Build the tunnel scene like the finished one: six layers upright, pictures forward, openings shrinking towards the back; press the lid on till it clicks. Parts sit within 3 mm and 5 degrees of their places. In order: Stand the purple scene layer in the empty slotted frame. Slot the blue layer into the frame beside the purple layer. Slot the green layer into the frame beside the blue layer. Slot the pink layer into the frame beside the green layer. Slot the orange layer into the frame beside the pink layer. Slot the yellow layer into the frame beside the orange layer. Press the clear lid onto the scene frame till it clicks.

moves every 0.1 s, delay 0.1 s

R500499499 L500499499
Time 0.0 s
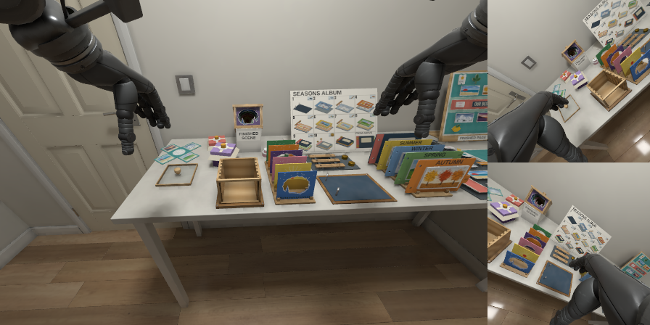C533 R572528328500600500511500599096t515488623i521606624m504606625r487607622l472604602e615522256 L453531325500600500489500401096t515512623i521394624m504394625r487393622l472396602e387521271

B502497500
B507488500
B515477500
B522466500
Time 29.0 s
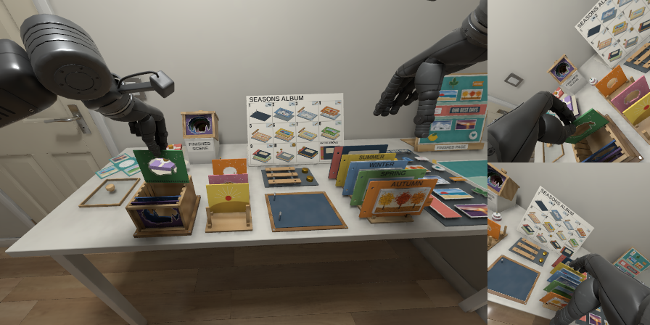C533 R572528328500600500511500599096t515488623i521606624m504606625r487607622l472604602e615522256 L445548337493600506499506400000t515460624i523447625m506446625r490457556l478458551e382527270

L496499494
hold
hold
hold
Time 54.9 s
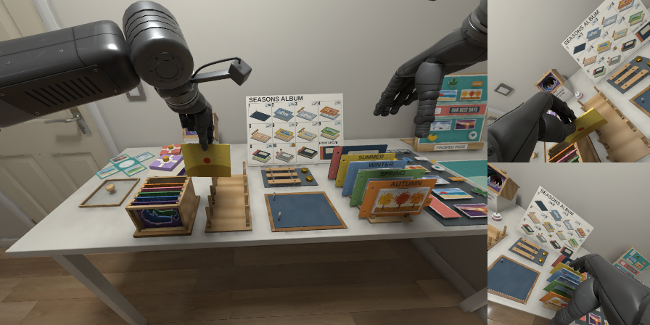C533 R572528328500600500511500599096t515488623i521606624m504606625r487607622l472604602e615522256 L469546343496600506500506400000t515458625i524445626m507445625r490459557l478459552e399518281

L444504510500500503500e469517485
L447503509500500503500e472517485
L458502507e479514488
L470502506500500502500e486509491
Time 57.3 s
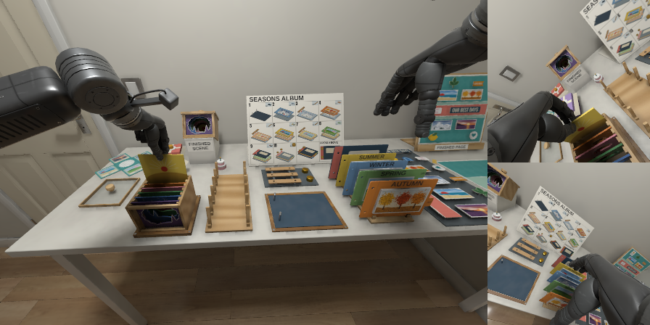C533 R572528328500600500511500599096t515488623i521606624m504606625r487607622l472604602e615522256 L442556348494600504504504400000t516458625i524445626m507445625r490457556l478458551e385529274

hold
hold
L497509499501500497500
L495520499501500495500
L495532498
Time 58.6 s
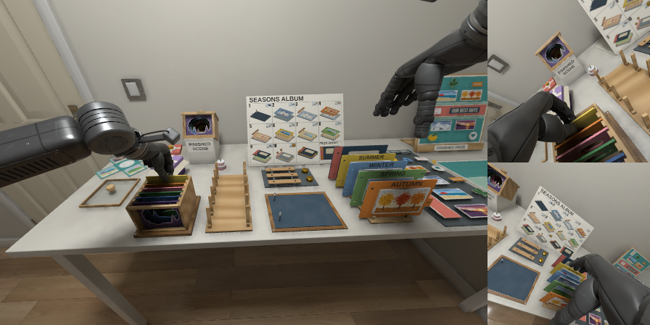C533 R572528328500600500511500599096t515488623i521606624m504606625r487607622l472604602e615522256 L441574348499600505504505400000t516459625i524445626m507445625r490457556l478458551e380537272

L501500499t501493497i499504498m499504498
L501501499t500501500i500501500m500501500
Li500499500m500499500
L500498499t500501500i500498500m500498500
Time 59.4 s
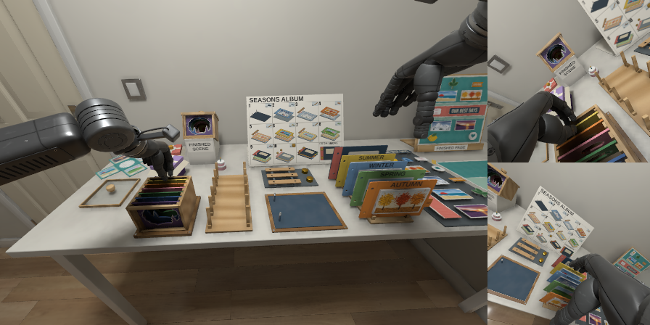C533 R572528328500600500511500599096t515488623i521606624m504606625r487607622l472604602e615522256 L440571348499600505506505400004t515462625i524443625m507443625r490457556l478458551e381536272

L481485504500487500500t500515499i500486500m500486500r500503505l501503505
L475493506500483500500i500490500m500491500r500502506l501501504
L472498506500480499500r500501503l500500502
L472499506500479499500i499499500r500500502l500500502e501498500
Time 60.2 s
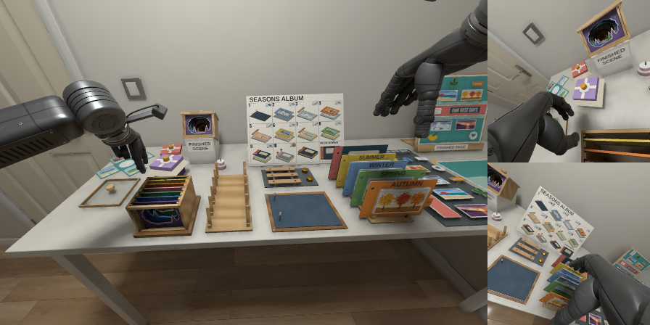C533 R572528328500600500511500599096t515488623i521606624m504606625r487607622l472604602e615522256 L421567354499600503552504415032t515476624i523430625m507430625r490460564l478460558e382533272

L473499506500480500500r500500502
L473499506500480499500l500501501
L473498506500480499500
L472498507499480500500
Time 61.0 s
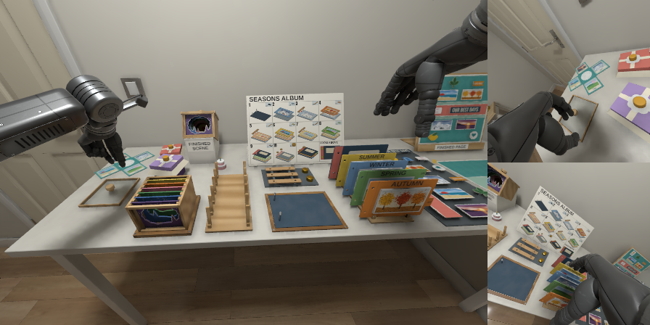C533 R572528328500600500511500599096t515488623i521606624m504606625r487607622l472604602e615522255 L399567359499600501589502454032t515477624i523430625m507430625r490460566l478461560e386532277

L473498506500481500500
L473499506500481500500
L473501507500480500500
L472504507500480500500
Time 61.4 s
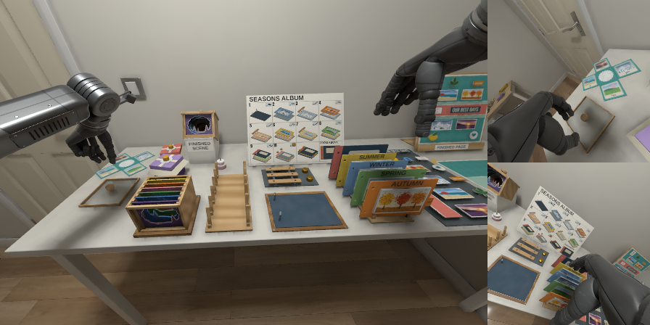C533 R572528328500600500511500599096t515488623i521606624m504606625r487607622l472604602e615522255 L388567362499600501598501479032t515476624i523430625m507430625r490460566l478461560e390532281

L474511506500481500500
L476521505500483500500
L483533503500488500500
L491541502500493500500e501516507
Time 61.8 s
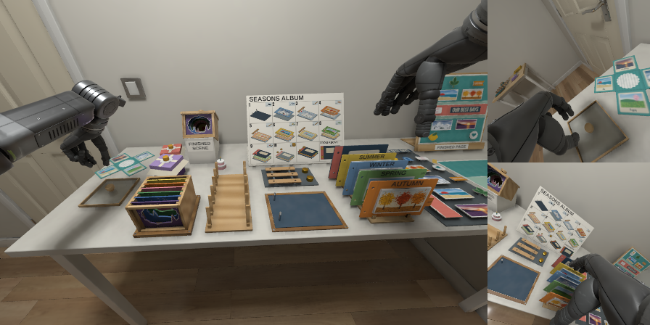C533 R572528328500600500511500599096t515488623i521606624m504606625r487607622l472604602e615522255 L379575364500600500600500502032t515477624i523430625m507430625r490460566l478461560e394536286

L497539500e497514501
L500531499
L501517498
L501507498
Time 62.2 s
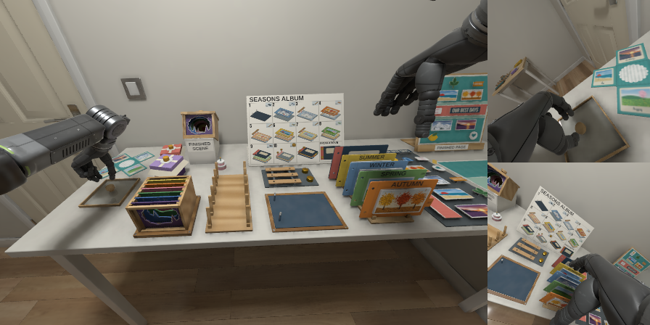C533 R572528328500600500511500599096t515488623i521606624m504606625r487607622l472604602e615522255 L378588365500600500600500504032t515477624i523430625m507430625r490460566l478461560e392541286

hold
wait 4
L501497500
hold
hold
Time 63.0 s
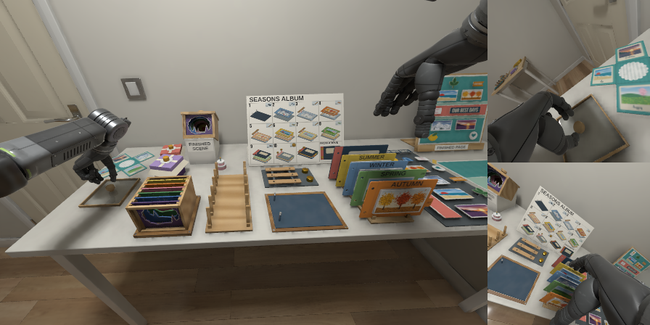C533 R572528328500600500511500599096t515488623i521606624m504606625r487607622l472604602e615522255 L378588365500600500600500504032t515477624i523430625m507430625r490460566l478461560e393541287

hold
L500507499
L500514499
L500519499
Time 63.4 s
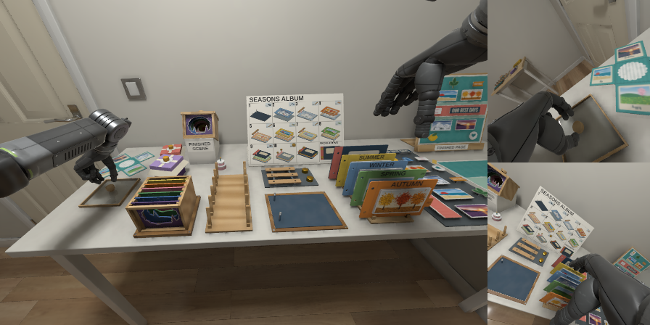C533 R572528328500600500511500599096t515488623i521606624m504606625r487607622l472604602e615522255 L378591365500600500600500504032t515477624i523430625m507430625r490460566l478461560e392542287

L501518499t500498500i500503500m500502500
L501513498t500496500i500505500m500505500
L501508498i500505500
Lt500497500i500505500m500505500
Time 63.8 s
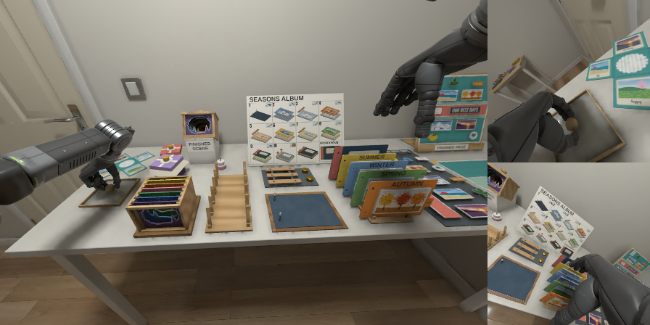C533 R572528328500600500511500599096t515488623i521606624m504606625r487607622l472604602e615522255 L378597365500600500600500504025t515473624i523434625m507434625r490460566l478461560e392545287

Lt500497500i500505500m499500500
Li500505500m500499500
Lt500500501i500501500
Lt500497499i500503499m500503499
Lt500492498i499505498m500506499r500500498l501499498
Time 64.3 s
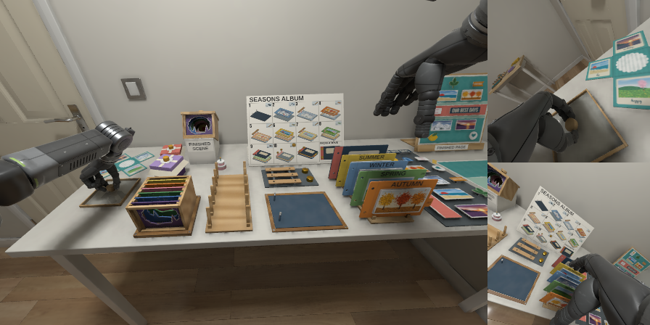C533 R572528328500600500511500599096t515488623i521606624m504606625r487607622l472604602e615522255 L378597365500600500600500504022t515472625i524437626m506434625r490460566l478461560e392545287

Lt501488497i499507498m500507498r500500497
Lt501489497l501499497
L500499499t501491498m500504499r500500497
L500498499r500500497l501500498
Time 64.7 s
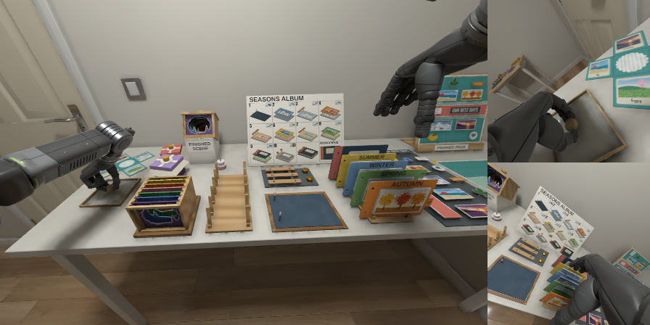C533 R572528328500600500511500599096t515488623i521606624m504606625r487607622l472604602e615522255 L378597365500600500600500504018t515471624i524438625m507437625r490460563l479460557e392545287

L500492499l500500498
L501482499r500500497l500500498
L501466499
L501452499r500499497l500499498e508479502
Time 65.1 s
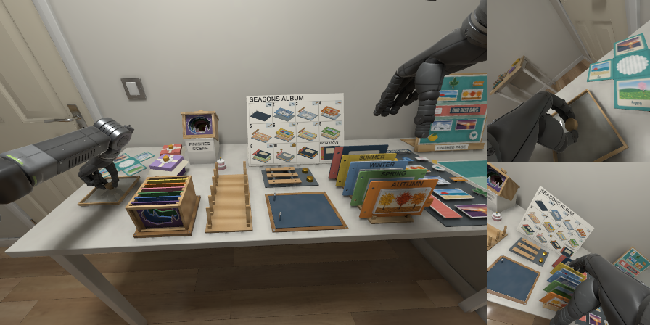C533 R572528328500600500511500599096t515488623i521606624m504606625r487607622l472604602e615522255 L378591365500600500600500504019t515471624i524438625m507437625r490460560l479460554e392543286

L501442499t501489497m499505498l500499498e511475502
L502438498t501488497i499507498r500499498l500499498e514474502
L509442495500505500500t501486496m500506498r500499498l500499498e508476496
L516451491500511501500
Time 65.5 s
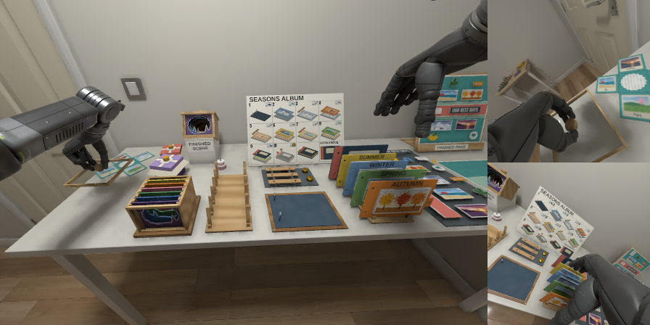C533 R572528328500600500511500599096t515488623i521606624m504606625r487607622l472604602e615522255 L379569364500600500600500502018t515471624i524438625m506437625r490459557l478459552e396533286

L524470487500516501500i499508498m500507498r500499499
L528485486501519501500t502486496r499498499
L530496485501521501500
L530499485501521501500
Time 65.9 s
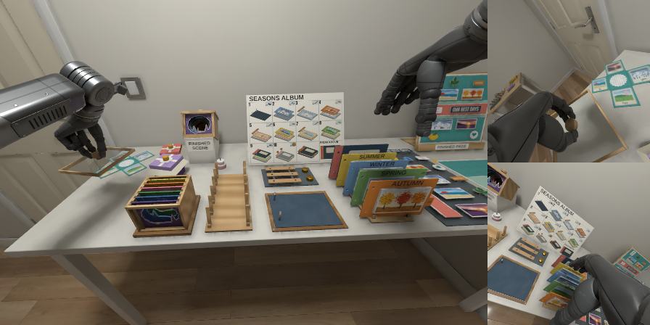C533 R572527328500600500511500599096t515488623i521606624m504606625r487607622l472604602e615522255 L389561359498600501597502478018t515471624i524438626m506438625r490457556l478458551e389530279

L531499485500521501500
L530499485500521501500e488500487
L531499485500521501500e490499488
L531499485500521501500
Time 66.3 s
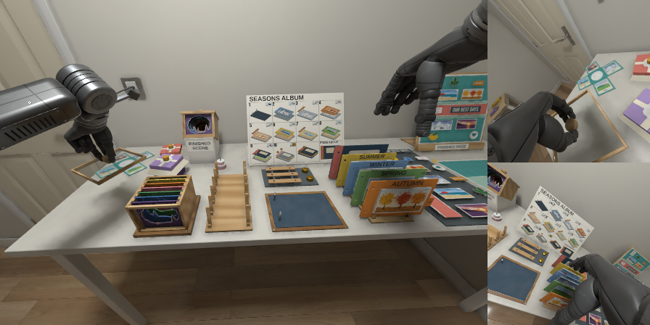C533 R572528328500600500511500599096t515488623i521606624m504606625r487607622l472604602e615522255 L401562354497600502587504451018t516471624i524438626m506438625r489457556l478458551e384530274

L531500485500521501500
L531499485500521501500
L530499485501521501500
L530499485501521501500
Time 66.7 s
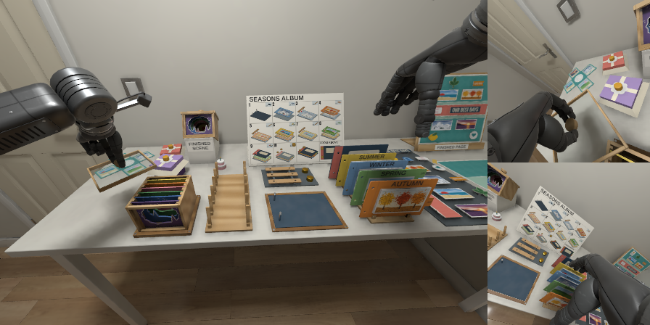C533 R572528328500600500511500599096t515488623i521606624m504606625r487607622l472604602e615522255 L413562349496600504570506429018t516471624i524438626m506438625r489457556l478458551e381532271

L531499484500522501500
L530499484500521501500e496498493
L530499485500521501500e497499495
L531499485500521501500e497500496
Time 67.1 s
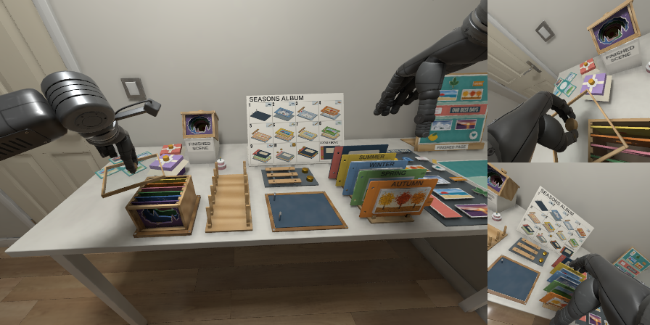C533 R572528328500600500511500599096t515488623i521606624m504606625r487607622l472604602e615522256 L424562344495600506547507412018t516471624i524438626m506438625r489457556l478458551e379532268

L531500485500521501500e498503499
L530499485501521501500e498502498
L529499485501521501500e499500498
L528500486500520501500
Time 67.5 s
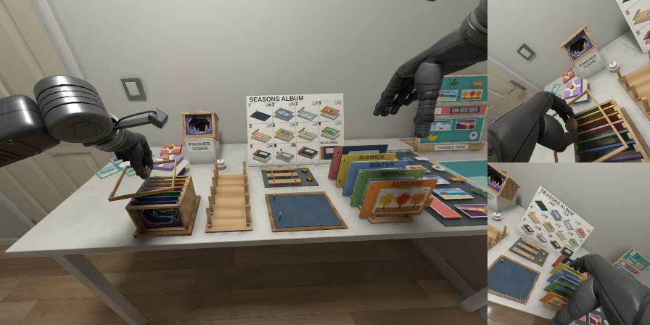C533 R572528328500600500511500599096t515488623i521606624m504606625r487607622l472604602e615522256 L436563338495600508520509402018t516471624i524438626m506438625r489457556l478458551e378533267

L522506489500515501500
L515512492500510501500
L507510496500505500500
L502504498
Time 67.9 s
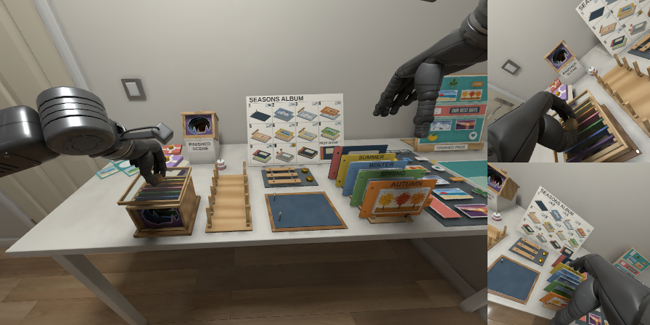C533 R572528328500600500511500599096t515488623i521606624m504606625r487607622l472604602e615522256 L443566335495600509504509400018t516471624i524438626m506438625r489457556l478458551e378534268

hold
hold
hold
L500501500502499501500
L499504500503498502500
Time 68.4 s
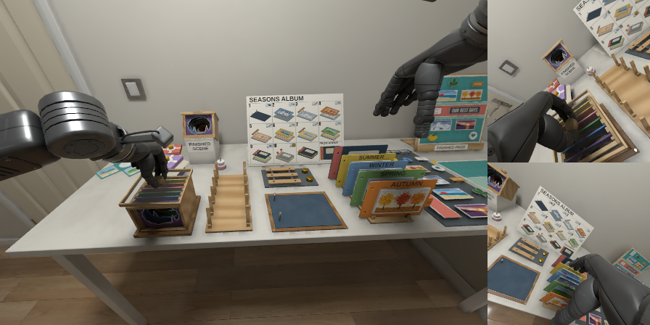C533 R572528328500600500511500599096t515488623i521606624m504606625r487607622l472604602e615522256 L443567335495600509504509400018t516471624i524438626m506438625r489457556l478458551e378534268

L499506500m500507496
L499506500
L498503501
L497501502
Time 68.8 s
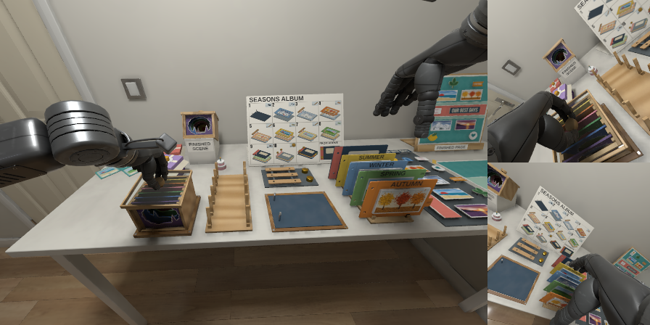C533 R572528328500600500511500599096t515488623i521606624m504606625r487607622l472604602e615522256 L442569336494599511506511401018t516471624i524438626m507438625r489457556l478458551e378535268

L497501502500500498500
L497502501500500496500
L498503501498500496500
L499503502495500497500
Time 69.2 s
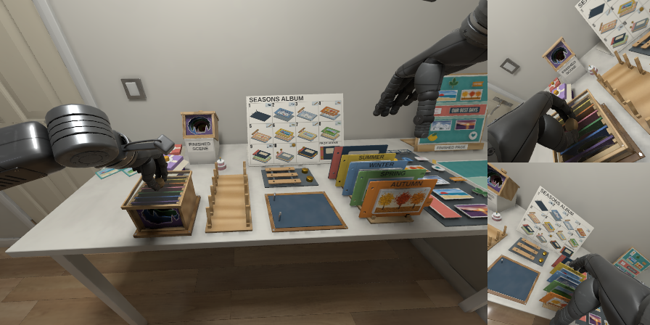C533 R572528328500600500511500599096t515488623i521606624m504606625r487607622l472604602e615522256 L441570337497599511506511401018t516471624i524438626m507438625r489457556l478458551e376537267

L501502501494500499500
L501502500495500500500
hold
hold
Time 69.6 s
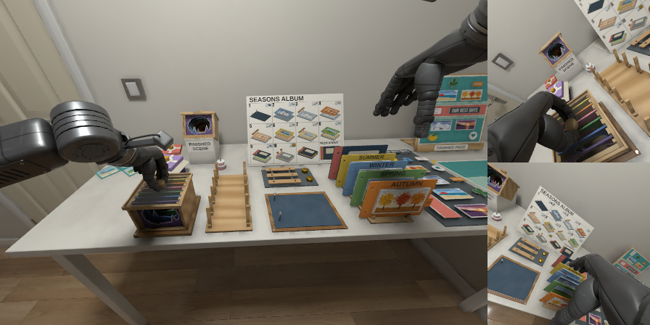C533 R572528328500600500511500599096t515488623i521606624m504606625r487607622l472604602e615522256 L441572337498600504506504400018t516471624i524438626m507438625r489457556l478458551e377536268

L501499499
hold
hold
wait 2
L500500499
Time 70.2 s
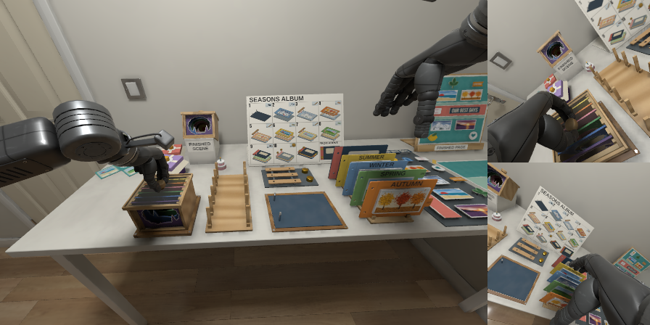C533 R572528328500600500511500599096t515488623i521606624m504606625r487607622l472604602e615522256 L441572338498600503506503400018t516471624i524438626m507438625r489457556l478458551e378536268

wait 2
L500503499
L500507499
L500510499
L500513499
L500515499
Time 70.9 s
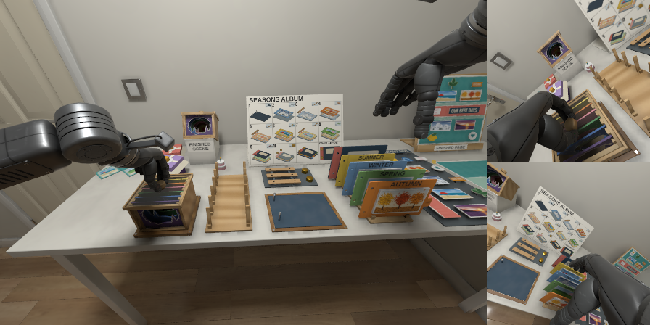C533 R572528329500600500511500599096t515488623i521606624m504606625r487607622l472604602e615523256 L441573338499600504506504400017t515471624i524439626m507438624r489457556l478458551e377537269

L500516499t503486496m499507498
L499516498t501486497m499506499
L499517499
L499518499
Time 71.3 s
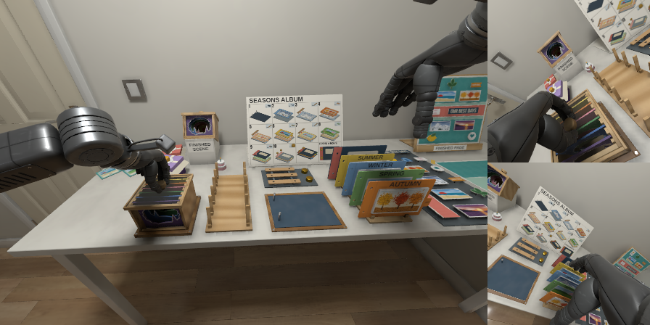C533 R572528329500600500511500599096t515488623i521606624m504606625r487607622l472604602e614523257 L441573339499600505506505400017t515471624i524439626m506437624r489457556l478458551e377538269

L499517499
L499511499e499500499
L499504499e501498500
L499500499e502496500
L499496499
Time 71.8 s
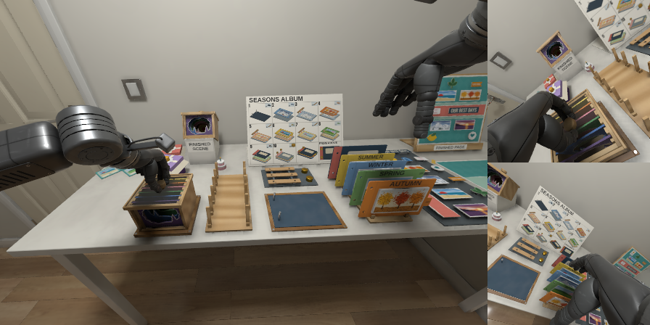C533 R572528328500600500511500599096t515488623i521606624m504606625r487607622l472604602e615522256 L441573338498600504506504400018t515471624i524439626m505437624r489457556l478458551e377536268

L499495499
L499494499
hold
hold
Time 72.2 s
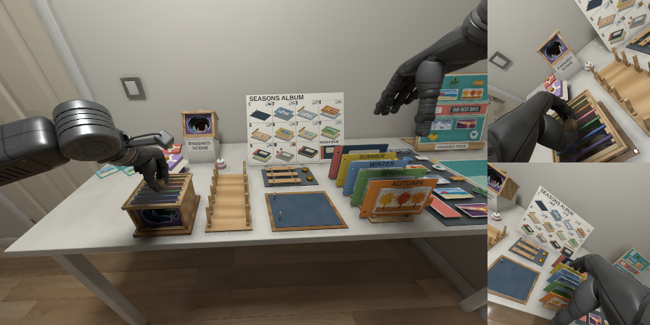C533 R572527328500600500511500599096t515488623i521606624m504606625r487607622l472604602e615522255 L441572337498600503506503400018t515471624i524438626m506437625r489457556l478458551e378535268

hold
hold
hold
L501499499
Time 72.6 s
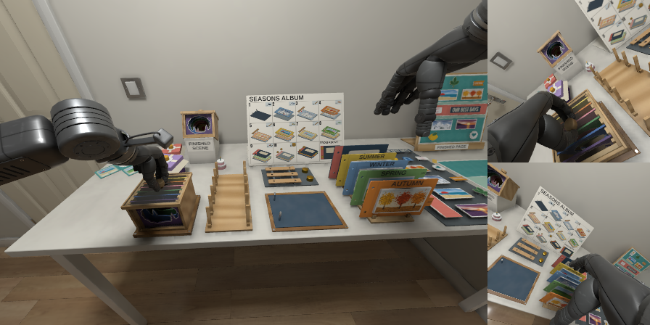C533 R572527328500600500511500599096t515488623i521606624m504606625r487607622l472604602e615522255 L441571337498600503506503400018t515471624i524438626m506437625r489457556l478458551e378535268

L501501499t501489497i499506498m500506498
Lt500496499i500502499m500502499
Lt500501500i500499500m500499500
Lt500501500i500498500m500498500
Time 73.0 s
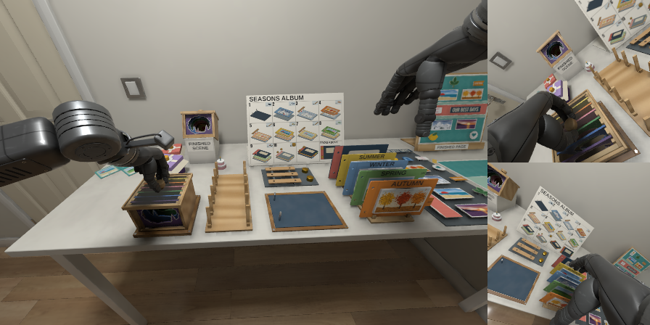C533 R572527328500600500511500599096t515488623i521606624m504606625r487607622l472604602e615522255 L441572337498600503506503400020t515472625i525438626m506437625r489457556l478458551e378536268

Lt500502500i500498500m500498500
Lt500502500i500497500m500498500
Lt500505500i500493500m500495500r500501501l500501501
Lt500507500i499490500m500492500r500501502l500500503
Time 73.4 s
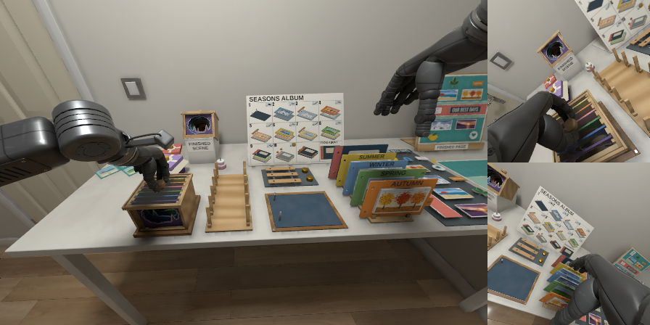C533 R572527328500600500511500599096t515488623i521606624m504606625r487607622l472604602e615522256 L441572337498600503506504400026t515474625i525434626m506434625r490457556l478458551e378536268

Lr500502506l501502505
Lt500503500i499496500r500501504l501501503
Lm501499500r501503504l501502505
Lr501502503l501501504
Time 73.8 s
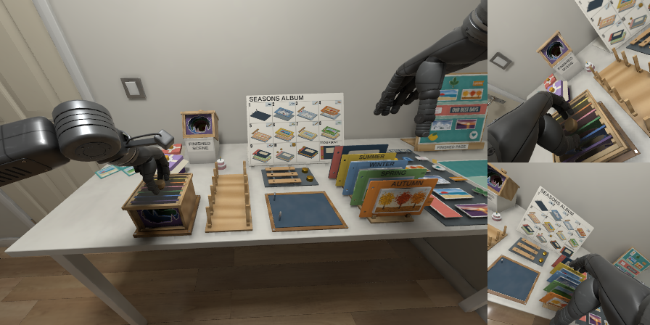C533 R572528328500600500511500599096t515488623i521606624m504606625r487607622l472604602e615522256 L441572337498600503506503400038t515480625i524426626m506427625r490460561l478460556e378536268

L500498498r500501503l501501503
L500490498l500500502
L500480499r500500502
L500467498r500499502
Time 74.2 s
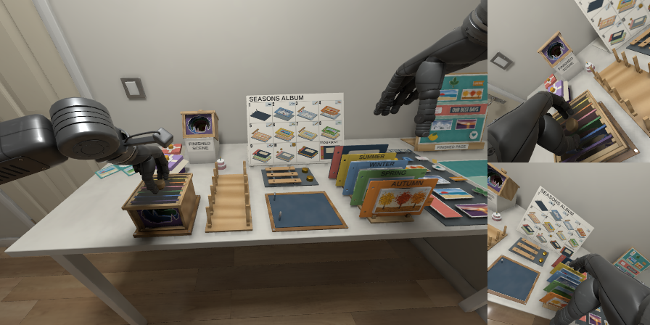C533 R572528328500600500511500599096t515488623i521606624m504606625r487607622l472604602e615522256 L441569337498600503506503400038t515480625i523426626m507427625r490461564l478461560e378535268

L500459495
L501456489e505483497
L501459483e504482494
L501465482
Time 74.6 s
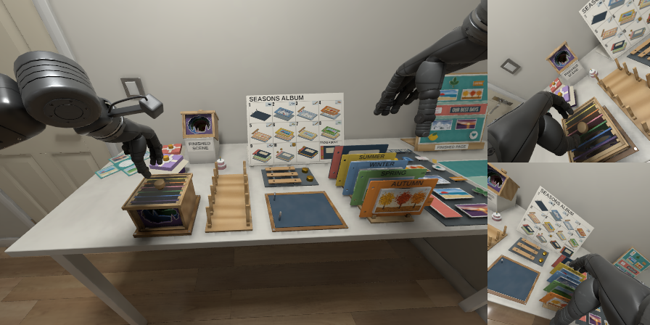C533 R572528328500600500511500599096t515488623i521606624m504606625r487607622l472604602e615522255 L441553334498600503506503400038t515480625i523426626m507427625r490460566l478461560e379529267

L500474484
L500486490
hold
hold
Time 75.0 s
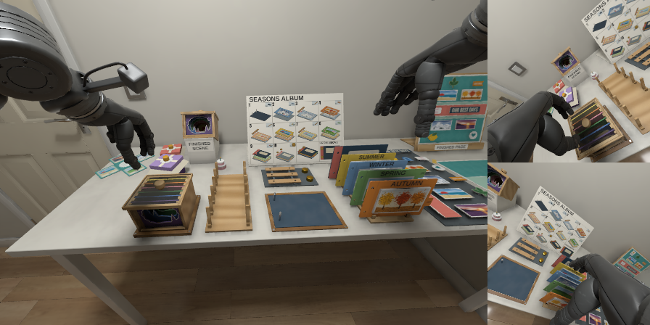C533 R572528328500600500511500599096t515488623i521606624m504606625r487607622l472604602e615522256 L441547330498600503506503400038t515480625i523426626m507427625r490460566l478461560e380527265

hold
hold
hold
hold
